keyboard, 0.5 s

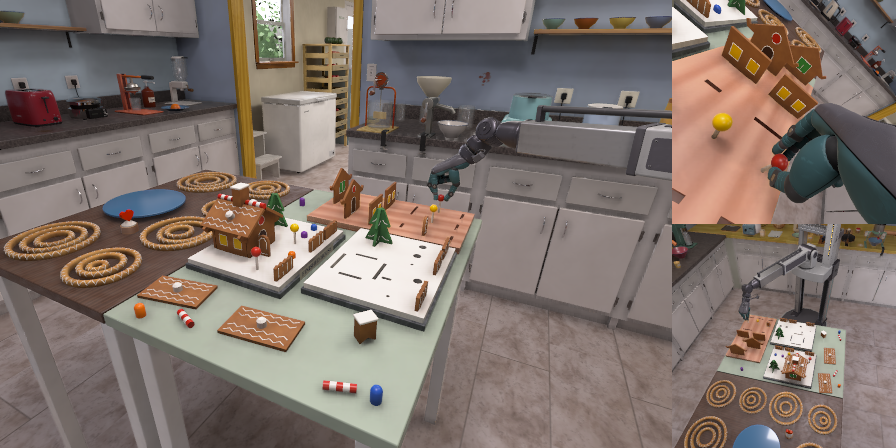R 326 397 1093, 0 100 0, -90 0 44, 15, tips 15 31 122, 24 60 122, 6 62 123, -8 29 69, -17 30 59. Base. Camera 452, 1 41 91, 100 -1 0

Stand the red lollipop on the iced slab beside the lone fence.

> a9 r56 s17 x15 ring 0 0 -4 little 0 1 -2
